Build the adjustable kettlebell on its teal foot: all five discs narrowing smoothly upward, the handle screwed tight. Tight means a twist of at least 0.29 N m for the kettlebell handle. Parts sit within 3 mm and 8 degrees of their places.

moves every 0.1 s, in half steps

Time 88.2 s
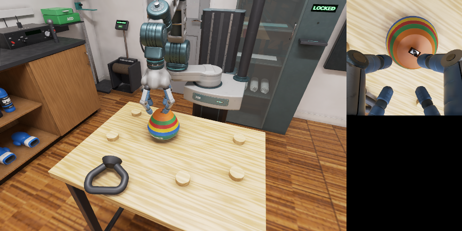C535 R482597403500600500575500434058t500462658i540500657m500540658r460500658e498501466

R466500443500538500500t500503500i497500500m500496500r504500500e482516446
R466500441500538502500t500507498i491500497m500490497r509500497e482518448
R466500443500538502500t500515495i479500492m500479492r521500492
R468500441498536500500t500503499i495500499m500495499r505500499
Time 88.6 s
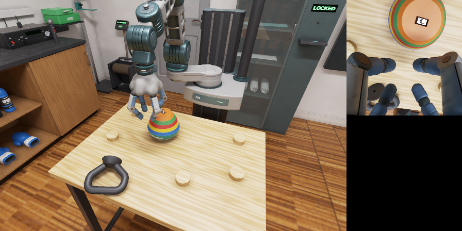C535 R475597391500600501553501415038t500471655i529500655m500528655r472500655e494504454

R468502441498536500500t500495502i506500503m500507503r494500503
R466502443498538502500t500490504m500513505
R468506443498538502500
R468510441498538500500
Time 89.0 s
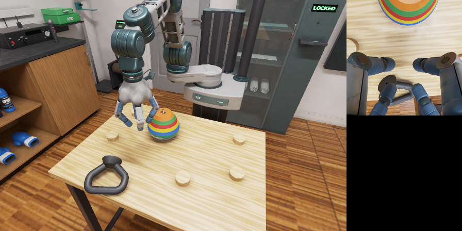C535 R467597378500600500528500404048t500466657i533500657m500533657r467500657e491508442

R468514443500538500500
R468518445500538500500
R470522445498538502500
R470524445498536502500
